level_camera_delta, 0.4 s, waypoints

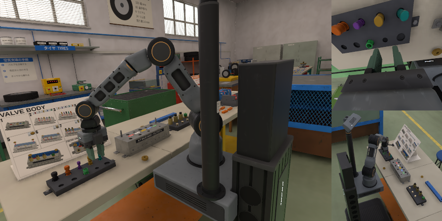R -303 328 677, 0 100 1, 67 -1 75, 29. Base. Camera 1262, -2 24 97, 100 7 0

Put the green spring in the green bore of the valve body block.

R462534469499500501500
